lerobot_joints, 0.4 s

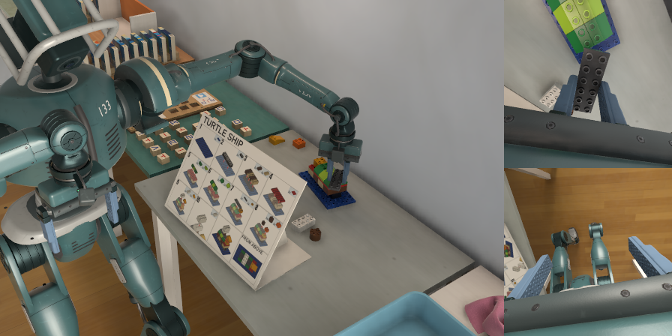R joints 116 41 -87 120 -62 97 -98, 330 -123 1112, 0 0 -100, 0 -100 0, 110. L joints 57 92 -73 80 -86 74 106, 340 622 876, 1 0 -100, 88 47 1, 31. Torso joints 389. Base. Camera 1105 -446 1795, -59 57 -57, 69 73 1
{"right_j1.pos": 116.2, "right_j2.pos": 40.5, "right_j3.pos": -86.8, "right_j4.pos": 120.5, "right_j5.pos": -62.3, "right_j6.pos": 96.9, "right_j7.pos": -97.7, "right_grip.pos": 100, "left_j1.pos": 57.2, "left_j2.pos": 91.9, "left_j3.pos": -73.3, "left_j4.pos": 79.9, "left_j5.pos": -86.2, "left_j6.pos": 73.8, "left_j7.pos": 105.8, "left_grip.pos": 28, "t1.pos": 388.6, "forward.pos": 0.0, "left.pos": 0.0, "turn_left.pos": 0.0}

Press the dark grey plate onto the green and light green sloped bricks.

{"right_j1.pos": 116.3, "right_j2.pos": 40.5, "right_j3.pos": -86.7, "right_j4.pos": 120.4, "right_j5.pos": -62.2, "right_j6.pos": 96.9, "right_j7.pos": -97.8, "right_grip.pos": 100, "left_j1.pos": 58.8, "left_j2.pos": 98.4, "left_j3.pos": -81.5, "left_j4.pos": 76.1, "left_j5.pos": -80.2, "left_j6.pos": 69.0, "left_j7.pos": 126.5, "left_grip.pos": 16, "t1.pos": 388.0, "forward.pos": 0.0, "left.pos": 0.0, "turn_left.pos": 0.0}
